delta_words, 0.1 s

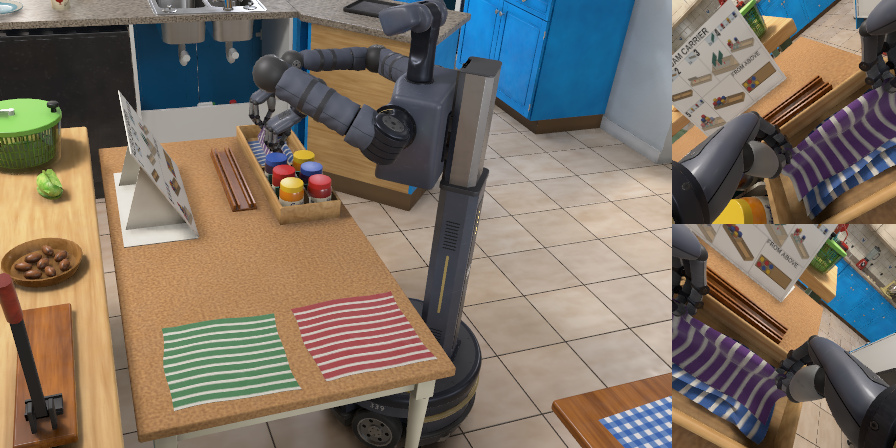R -188 952 2170, 2 100 -7, -92 -1 -39, 0, tips 15 43 123, 21 55 125, 4 53 124, -12 50 122, -27 51 109. L -129 952 1999, -3 100 7, 97 1 26, 0, tips 16 -46 121, 21 -58 126, 4 -55 124, -13 -51 122, -28 -53 109. Base. Camera 1035, 3 52 85, 100 -5 0

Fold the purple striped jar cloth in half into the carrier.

R left 1 down 1 near 1 tipaway 0t502512495i499491496m500498499r500500500l500500500 L left 1 down 1 near 1t501493497i500509497m500502499r500500500l500500500 B500500500
